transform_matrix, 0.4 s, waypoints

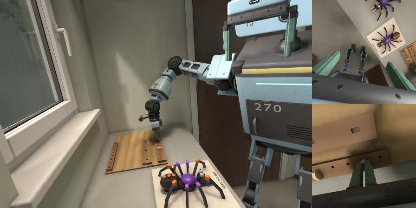R 220 -615 802, 0 1 -100, -66 -75 0, 7. L 431 -33 1271, 0 0 -100, 0 -100 0, 110. Base. Camera 888 70 1290, -69 -68 -27, -67 73 -12
right matrix: 0.747 -0.665 -0.004 0.220 -0.665 -0.747 0.005 -0.615 -0.007 -0.001 -1.000 0.802; gripper: 0.007
left matrix: 1.000 0.002 -0.001 0.431 0.002 -1.000 0.001 -0.033 -0.001 -0.001 -1.000 1.271; gripper: 0.110
base: 0.000 0.000 0.000

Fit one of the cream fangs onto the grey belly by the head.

right matrix: 0.747 -0.665 -0.004 0.227 -0.665 -0.747 0.004 -0.604 -0.006 0.000 -1.000 0.868; gripper: 0.000
left matrix: 1.000 0.002 -0.001 0.431 0.002 -1.000 0.001 -0.033 -0.001 -0.001 -1.000 1.272
